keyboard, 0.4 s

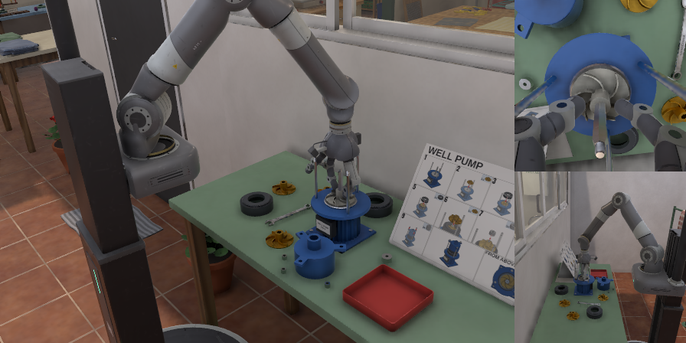R 182 732 1306, 0 100 0, -44 0 90, 36, tips 0 -31 176, 30 125 157, 0 28 178, -30 125 157. Camera 891, -4 45 89, 100 8 0

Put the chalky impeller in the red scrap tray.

> f3 x1 thumb 0 2 0 middle 0 -2 0
